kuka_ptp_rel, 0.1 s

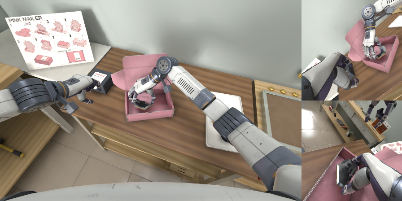R joints 46 10 -48 73 70 -79 -57, 540 38 80, 0 2 -100, -14 99 2, 93, tips 15 -8 124, 21 100 126, 4 99 125, -13 99 122, -28 104 102. L joints 48 77 -64 133 40 -41 44, 475 224 203, 23 -12 -97, -86 44 -26, 28, tips 15 -17 124, 15 -76 126, 6 -44 75, -10 -41 65, -22 -39 60. Torso joints 775. Base. Head 0 55. Camera 123 0 656, 58 0 -81, 0 -100 0

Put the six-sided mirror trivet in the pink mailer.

R: PTP_REL {A1 -0.81, A2 -0.53, A3 -0.29, A4 -2.08, A5 -0.31, A6 1.44, A7 -1.88}
R: GRIP(78.2)
L: PTP_REL {A1 -0.02, A2 0.07, A3 -0.01, A4 0.00, A5 0.01, A6 0.10, A7 -0.01}
L: GRIP(27.9)
